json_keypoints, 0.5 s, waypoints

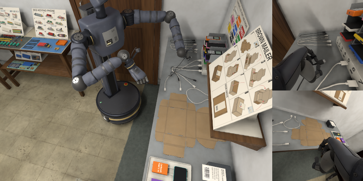R 528 -75 987, 0 17 -99, 100 2 0, 13, tips 17 28 106, 17 67 108, 6 43 74, -10 40 66, -22 39 60. L 512 502 823, 30 41 -86, 79 -62 -2, 4, tips 18 -33 106, 18 -60 107, 7 -45 62, -10 -44 56, -22 -43 50. Base. Camera 1079 -580 1804, -50 40 -77, 68 73 -6
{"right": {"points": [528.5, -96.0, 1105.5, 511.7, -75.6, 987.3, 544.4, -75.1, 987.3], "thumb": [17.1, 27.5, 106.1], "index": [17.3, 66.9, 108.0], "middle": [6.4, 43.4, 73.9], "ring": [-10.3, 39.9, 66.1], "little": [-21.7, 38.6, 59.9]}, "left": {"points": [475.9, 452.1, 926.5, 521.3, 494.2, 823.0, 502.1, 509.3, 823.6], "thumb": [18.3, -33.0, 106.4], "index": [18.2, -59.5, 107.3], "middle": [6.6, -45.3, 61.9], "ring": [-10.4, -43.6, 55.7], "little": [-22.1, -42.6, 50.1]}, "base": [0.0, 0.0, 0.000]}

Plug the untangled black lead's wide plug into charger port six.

{"right": {"points": [528.5, -96.0, 1105.4, 511.6, -75.7, 987.2, 544.6, -75.2, 987.2], "thumb": [17.2, 27.0, 105.8], "index": [17.3, 67.6, 107.2], "middle": [6.4, 43.5, 74.1], "ring": [-10.4, 39.9, 66.0], "little": [-21.4, 38.6, 60.0]}, "left": {"points": [520.7, 468.2, 932.5, 561.5, 504.2, 825.1, 550.2, 520.4, 828.1], "thumb": [18.1, -40.1, 102.4], "index": [19.2, -52.3, 104.0], "middle": [6.6, -45.2, 62.4], "ring": [-10.6, -43.2, 55.6], "little": [-21.7, -42.2, 50.3]}}
